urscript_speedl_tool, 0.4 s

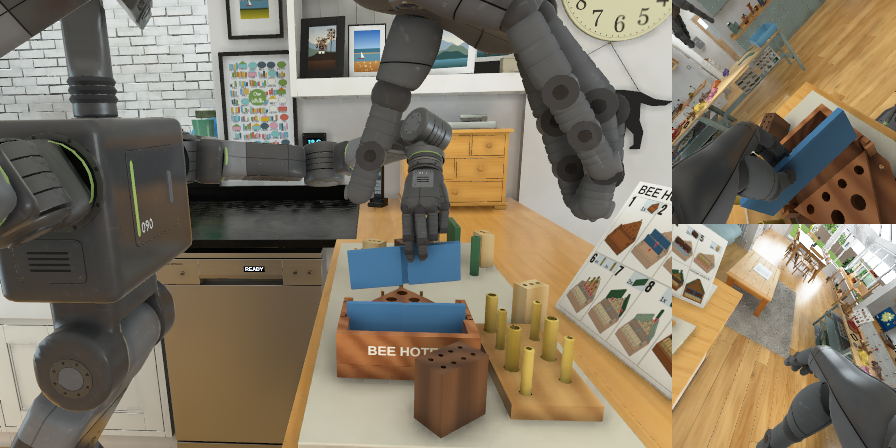R 70 39 250, 0 100 0, 95 0 -30, 96, tips 15 -12 123, 21 106 124, 4 106 125, -13 107 122, -28 104 102. L 129 225 744, 2 100 -1, 23 1 97, 3, tips 18 -41 124, 21 -61 126, 2 -57 125, -10 -40 66, -22 -39 60. Base. Camera 404, -1 23 97, 100 2 0

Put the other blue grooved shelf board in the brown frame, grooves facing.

speedl(in_tool([0.001, 0.000, 0.000, 0.00, 0.00, 0.00]), a=5) # right
rq_move(0) # right
set_thumb([0.000, 0.000, 0.000]) # right
set_index([0.000, 0.000, 0.000]) # right
set_middle([0.000, 0.000, 0.000]) # right
set_ring([0.000, 0.000, 0.000]) # right
set_little([0.000, 0.000, 0.000]) # right
speedl(in_tool([-0.002, 0.014, 0.034, 0.32, 0.06, 0.17]), a=5) # left
rq_move(255) # left
set_thumb([0.000, 0.000, 0.000]) # left
set_index([0.000, 0.000, 0.000]) # left
set_middle([0.000, 0.000, 0.000]) # left
set_ring([0.000, 0.000, 0.000]) # left
set_little([0.000, 0.000, 0.000]) # left
set_base([0.000, 0.000, 0.000])
